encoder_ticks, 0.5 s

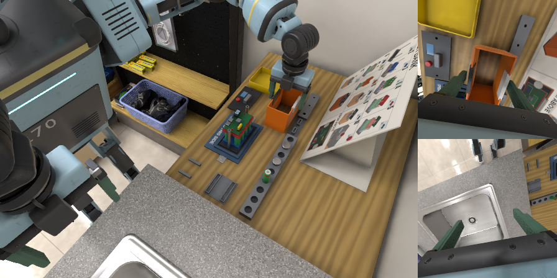R joints 137 26 -86 93 -67 103 -109, 461 -101 328, 0 0 -100, 0 100 0, 110. L joints -39 108 48 88 99 -75 -72, 471 533 83, 1 0 -100, 99 13 1, 88. Torso joints 441. Base. Camera 701 -58 692, -42 42 -80, 76 65 -6
3604,2345,1074,3110,1285,3220,805,110,1600,3276,2591,3045,3176,1200,1234,88,441,0,0,2048

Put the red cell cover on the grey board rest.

3604,2346,1074,3111,1285,3220,806,110,1629,3271,2595,3051,3178,1167,1236,88,441,0,0,2048
